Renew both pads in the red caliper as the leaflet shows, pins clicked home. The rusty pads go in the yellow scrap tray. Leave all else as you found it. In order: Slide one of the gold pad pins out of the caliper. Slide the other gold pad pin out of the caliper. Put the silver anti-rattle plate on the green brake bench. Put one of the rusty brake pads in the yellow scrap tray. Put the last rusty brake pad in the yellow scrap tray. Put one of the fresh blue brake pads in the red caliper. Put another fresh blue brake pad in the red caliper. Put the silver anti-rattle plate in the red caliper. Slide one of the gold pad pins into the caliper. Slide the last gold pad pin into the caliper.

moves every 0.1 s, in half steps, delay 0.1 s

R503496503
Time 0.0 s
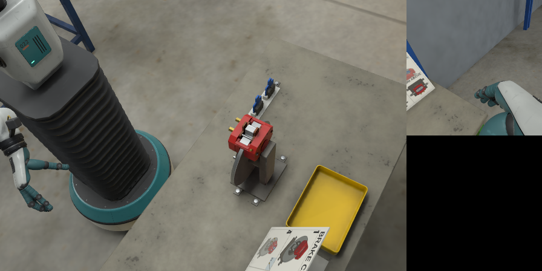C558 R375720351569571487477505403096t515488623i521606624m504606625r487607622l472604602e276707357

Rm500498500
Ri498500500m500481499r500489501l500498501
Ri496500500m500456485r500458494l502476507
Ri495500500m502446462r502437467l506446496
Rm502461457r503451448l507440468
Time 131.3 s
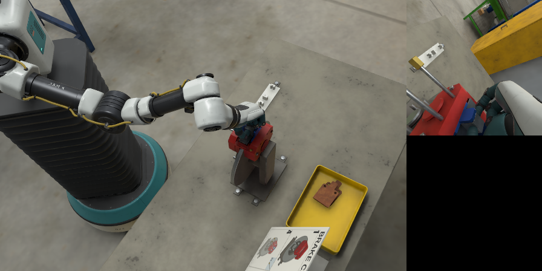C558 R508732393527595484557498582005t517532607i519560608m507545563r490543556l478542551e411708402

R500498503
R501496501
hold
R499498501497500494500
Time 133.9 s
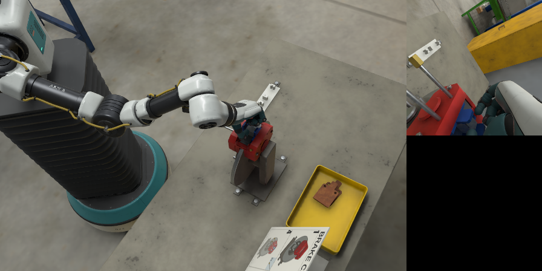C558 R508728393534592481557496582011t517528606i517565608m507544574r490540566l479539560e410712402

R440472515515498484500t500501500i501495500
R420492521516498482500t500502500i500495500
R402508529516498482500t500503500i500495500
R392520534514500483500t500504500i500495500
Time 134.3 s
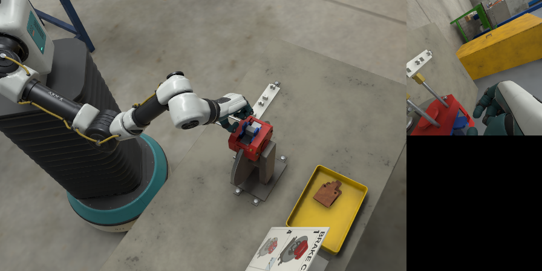C558 R499722396543589488555484582006t517531606i518559608m507544574r490540566l479539560e401722393

R391526538514502483500t500504500i500495500
R403534546515502484500t500504500i501495500
R425540548516500485500t500503500
R456550547516500485500t500503500
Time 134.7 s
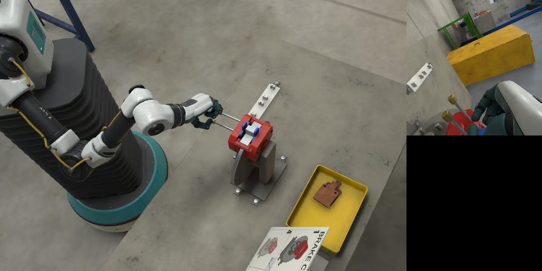C558 R480726402554584495553470579000t517535607i519553608m507544574r490540566l479539560e377735378

R483552536514500485500t500503500i500499500
R502540521510502490500t500504500
R510522507t500505500
R507508501t500501499i500498499
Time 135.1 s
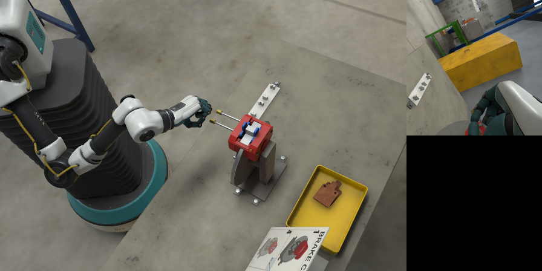C558 R475736409561579502550459576000t517539607i519552608m507544574r490540566l479539560e365742378

Rt500502498i500497498m500500498r500500498l500500498
R499496501m500500497r500500497
Rm500500497r500500497l500500497
Rm500500497r500500497
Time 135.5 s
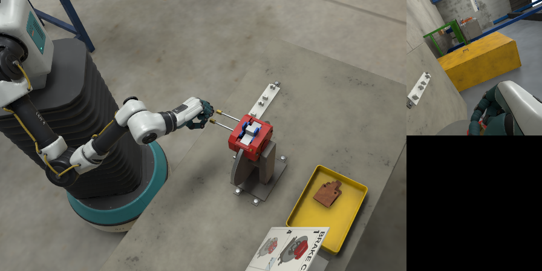C558 R476737409561579503551458575000t517540606i519551608m507544572r490540564l479539558e365742379

Rm500500497r500501498l500501498
Rr500501498
R500496503
hold
hold
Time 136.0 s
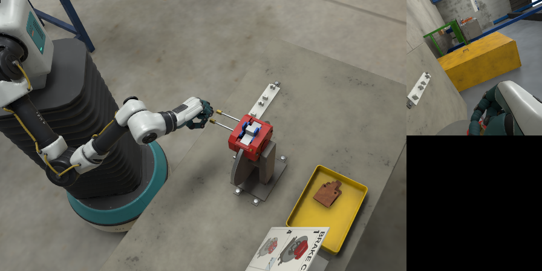C558 R477737409561579503551458576000t517540606i519551608m507544568r490541561l479540555e365743379

hold
R504498498
R511498491
R519496488
R522492488
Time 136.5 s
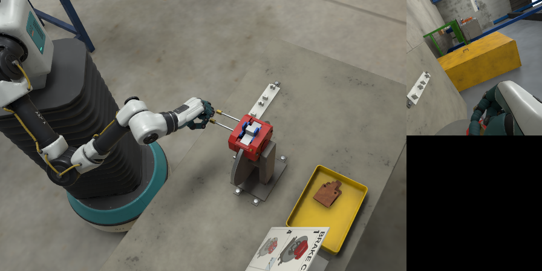C558 R478737409561579503551458576000t517540606i519551608m507544568r490541561l479540555e366742379

R522490488
R522490488i501498499
R524492486t501501499
R526494483t500501499
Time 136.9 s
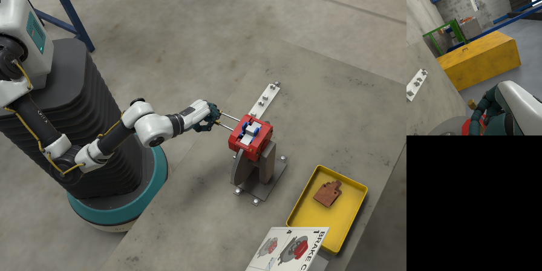C558 R482736406561579503551458576000t518540606i519551608m507544568r490541561l479540555e370741380

R529496481t499504498i500496497
R530498479t500511494i502490493l500500499
R536498476t501518489i503485489m500501498r500501498l500501498
R536498476t501518489i503484489m500500497r500500497
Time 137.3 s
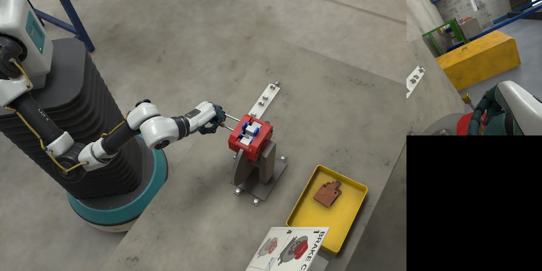C558 R486736403561579503550458576000t519540605i519550606m507544568r490541561l479540555e374739380

R535498477m500500497r500501497l500501498
R530498482m500500497l500501498
R526496483r499501498
R521496486m500501498l500500499
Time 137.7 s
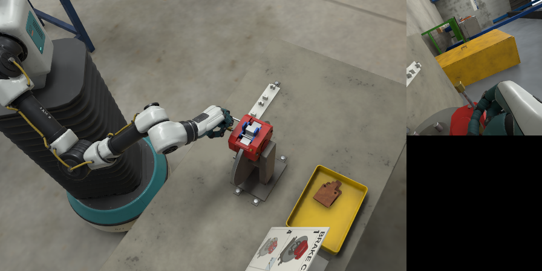C558 R492736399561579503550458576000t520541606i520550607m507544565r490542557l478542552e379737381

R515498490
hold
hold
R501498499
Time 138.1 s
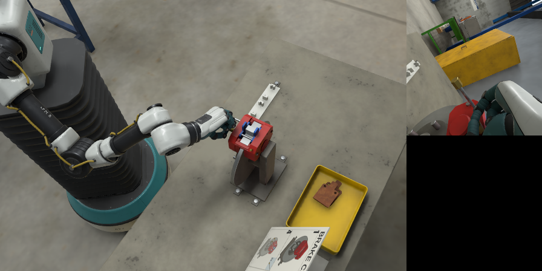C558 R493736399561579503550458576000t520541606i520550606m507545563r490543556l478542551e380736382

R492496506
R475492515497500500500
R460486526493498505500i503484489
R454472529485498510500r500501499
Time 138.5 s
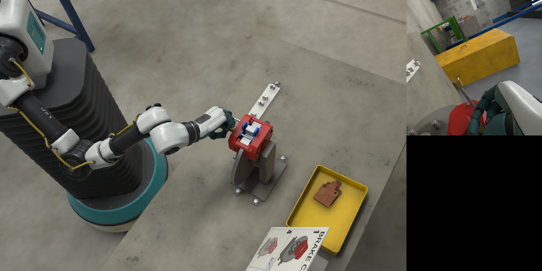C558 R492736399561579502551459576000t519541606i520550607m507545563r490542556l478542551e378737381

R461462524475498515500
R468460528468498520500
R472466536464498524500t501518488
R471474549463500525500
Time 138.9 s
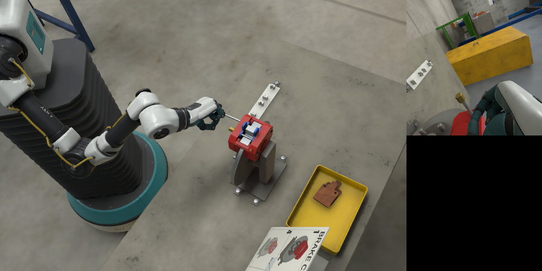C558 R485731403555583492552474581000t519541606i520550607m507545563r490543556l478542551e381738385

R471480555463500525500t501516489i503487490m500501499l500501499
R475494553463500525500t500510493i502491494m500501497r500501498l500501498
R479506546463500525500t499505495i501495496
R489524536461502527500t499500498i501500499m500501498r500501498l500501498
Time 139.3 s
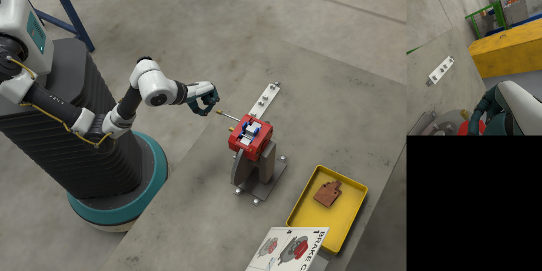C558 R479728411541587471554502584000t519541606i519550607m507546561r490544555l478542550e392738407

R498536528463502525500t499500499i501501500m500499502r500500501l501499501
R506538520465502523500i500501500m500498505r500499503l501498503
R513534512470500518500m500498506r500498505l501498504
R516524504476500514500l501499503
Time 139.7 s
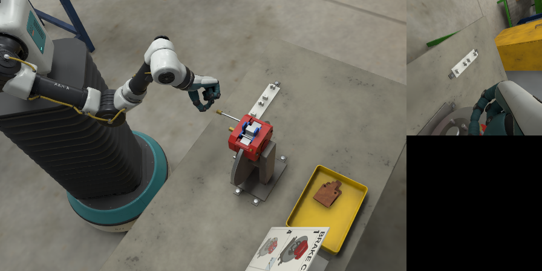C558 R478734416527583451552530580000t518539605i520552607m507545562r490543555l478542550e397735427

R514514499485500508500t500504498i501497498m500500503r500499503l501499503
R508504497t501510494i502490494
Rt501512492i502489492m500500498r500501498l500501499
R499496501t501507496i501494497r500501497l500501498
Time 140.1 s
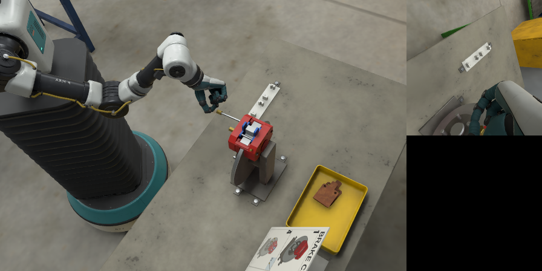C558 R481738416521579442550542576000t518540605i520551606m507544567r490542560l479540554e399733432

Rt501502499i501499500m500500497l500501498
Rt500499500i500501501m500501497r500501498l500501498
R501496501m500501500r499500500l501500500
R507496495m500500502r500499502l501499501
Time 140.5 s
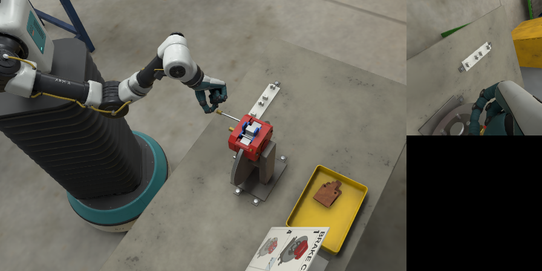C558 R481737416521579442550542576000t518540605i521551607m507544563r490543557l478541552e399733432

R515494490t500503498i500497498m500499504r500499503l501499503
R519492488t501510494i501491494
R522492488t503516489i503486489m499500500r500500499l500501500
R522490488t502512493i503490493m500500497r500501497l500500498
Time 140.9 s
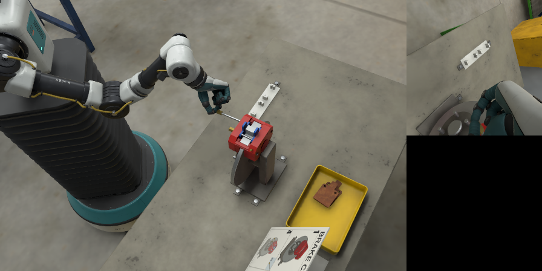C558 R484737414521579442550542576000t518540605i520551606m507544567r490542559l479541554e401731430

R525492485t501507496i502495497l500500498
R523494484t501502499i501499500m500500497r500501497l500501498
R526496481t499499500i499502501m500501498l500501498
R529498481t498498500m500501500r499500500l500501500
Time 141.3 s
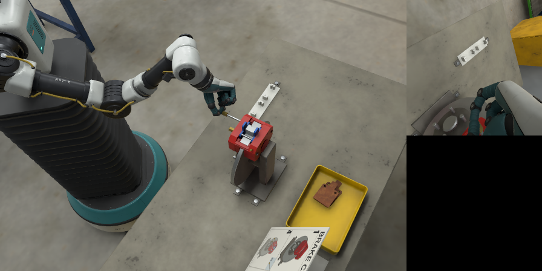C558 R488736411521579442550542576000t519540604i523550605m507544563r490543556l478541552e403728428

R532498478t498501499i499499500m500500503r500499503l501499502
R534498475t500509496i502492496m500499504
R533496476t501516491i503486491m500500502r500500501
R530494479t501517491m500500499r500501499l500500499
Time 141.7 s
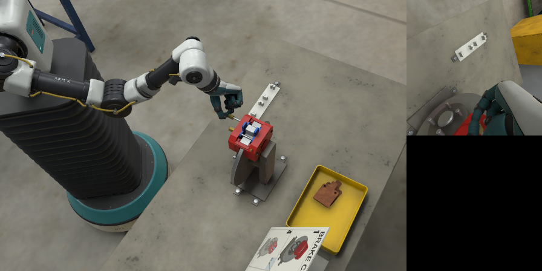C558 R493736408521579442550542576000t519539604i520551605m507544565r490542558l479541553e406724426

R526496481m500501498
R522496482i503486491r500501498l500501499
R517496488t501517490m500500498l500501499
Rm500500499
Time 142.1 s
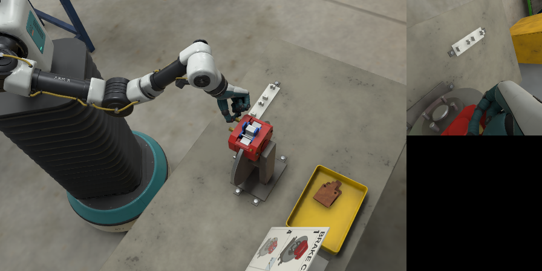C558 R498736405521579442550542576000t520540605i520551605m507545564r490543557l478541552e409720424

Ri503485491
hold
Rt500518489
R507496493i503485490
R500496497
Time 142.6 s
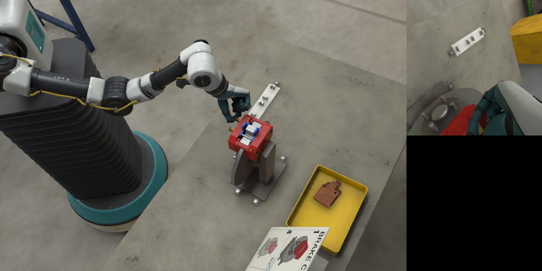C558 R498736405521579442550542576000t520540605i520550606m507545563r490543556l478542551e409719424

R489496503t501518490
R468496517503502500500t500508498i501494498m500500502r500499502l500499501
R447494530508502497500t496486509i497514507m500500504r500499503l501499502
R428486539519502491500t497473510i496528509m500498508r500498508l501498507
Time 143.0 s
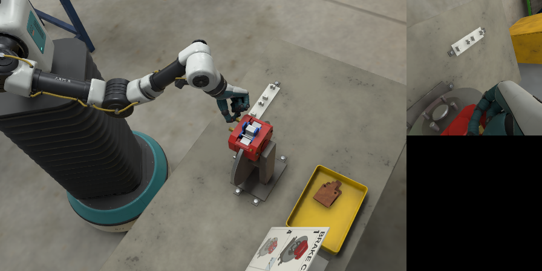C558 R496736406521579442550542576000t520541607i520551607m507545563r490543557l478542551e408722424

R418480538531502488500t496471509i496532509m500500506r500498507
R412478536538502486500t496482503i497521504m499500506
R411480534538502486500t497490501m499500504r500500502l500500502
R416482534535500486500r500500502
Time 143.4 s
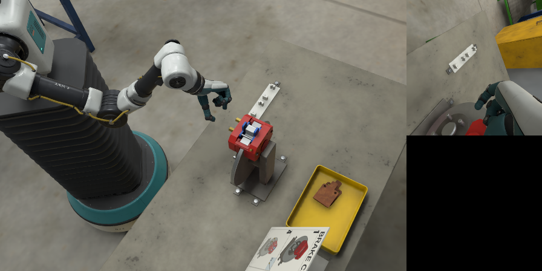C558 R482734413527586456554524581035t515513617i515583618m506544571r490540564l479540558e399734422

R426482532531500490500i500501500m500500501
R444486525522500494500t501499500
R464490518515500495500t502500500
R482494511
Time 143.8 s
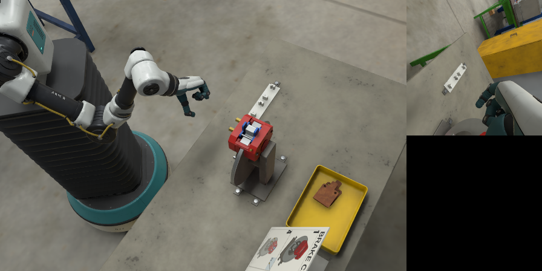C558 R469731419534590473555504583041t514508617i515585618m506544574r490540566l479540559e388743414

hold
hold
hold
hold
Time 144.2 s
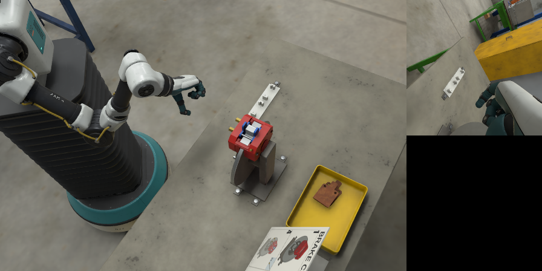C558 R467731420535591476555500583041t515508617i515585618m506544574r490540566l479540559e387744413

hold
hold
hold
hold
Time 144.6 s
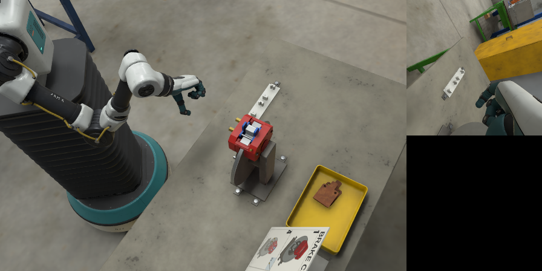C558 R467731420535591476555500583041t515508617i515585618m506544574r490540566l479540559e387744413

hold
hold
hold
hold
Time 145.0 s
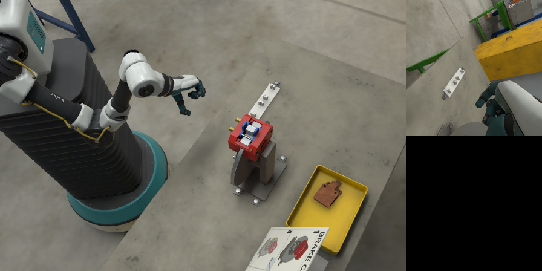C558 R467731420535591476555500583041t515508617i515585618m506544574r490540566l479540559e387744413

done
